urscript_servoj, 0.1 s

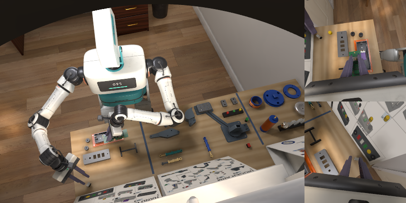R joints 68 43 -46 86 -100 93 -21, 577 -223 845, 23 36 -90, 83 -56 -1, 28. L joints 75 11 -64 110 -101 94 11, 365 -89 854, 6 -39 -92, -99 -15 0, 19. Torso joints 203. Base. Camera 877 108 2062, -50 5 -86, 13 99 -2
servoj([1.1868, 0.7479, -0.7953, 1.4925, -1.7406, 1.6280, -0.3729]) # right
rq_move(200) # right
servoj([1.3155, 0.1879, -1.1104, 1.9193, -1.7714, 1.6405, 0.1976]) # left
rq_move(217) # left
set_torso([0.203])
set_base([0.000, 0.000, 0.0000])

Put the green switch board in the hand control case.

servoj([1.1659, 0.7388, -0.8098, 1.4716, -1.7754, 1.5848, -0.3733]) # right
servoj([1.3220, 0.0756, -1.1536, 1.8990, -1.8181, 1.6065, 0.2608]) # left
rq_move(255) # left
set_base([0.000, 0.000, -0.0003])
